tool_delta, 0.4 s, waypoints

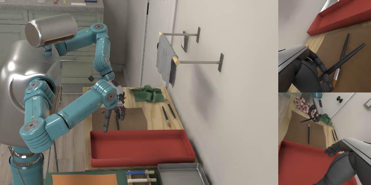R -43 847 1342, 0 100 -1, 45 1 89, 96, tips 15 -12 123, 21 106 124, 4 106 125. L -45 968 1701, 0 100 0, -86 0 51, 1, tips 18 -35 106, 19 -56 108, 6 -45 64. Base. Camera 1019, 3 46 89, 100 -8 0

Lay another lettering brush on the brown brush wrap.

Rt500500500 L518490503500500477499t500498499i500503498m500500500
